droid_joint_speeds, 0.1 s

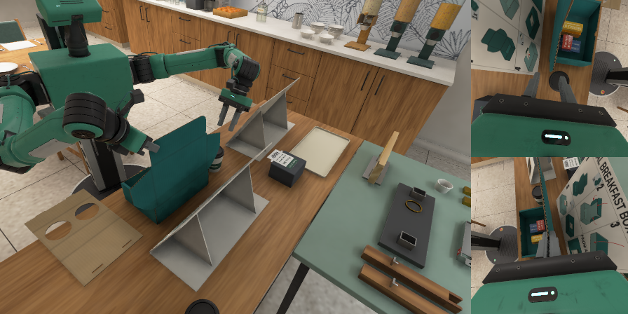R joints 89 11 -44 54 -82 103 -53, 714 -24 1095, -14 66 -74, 98 20 0, 3. L joints 112 52 -97 84 -58 81 -46, 656 284 1024, 9 -46 -88, -98 -20 0, 40. Torso joints 481. Base. Camera 1252 -244 1529, -55 55 -63, 65 75 8

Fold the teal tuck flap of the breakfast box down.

[-0.02, -0.02, -0.02, 0.00, -0.01, -0.03, -0.01, 1.00, -0.01, -0.01, 0.00, -0.02, 0.00, 0.00, -0.01, 0.64, -0.002, 0.000, 0.000, 0.00]
